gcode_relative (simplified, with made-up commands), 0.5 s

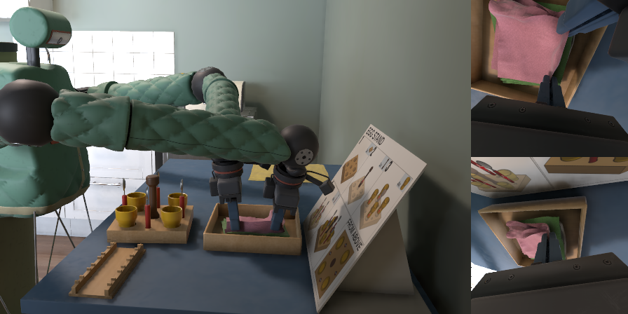R 880 -314 51, -21 30 -93, 18 -92 -34, 3. L 788 -327 46, 11 10 -99, 20 -98 -7, 3. Base. Camera 993 -1277 419, -21 95 -22, 98 22 2

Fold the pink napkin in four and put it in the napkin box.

T1 G91 G1 X0.0 Y-0.7 Z2.0 A0.0 B0.0 C0.0 S19.3
T2 G91 G1 X-0.2 Y-0.9 Z1.5 A0.0 B0.0 C0.0 S19.1
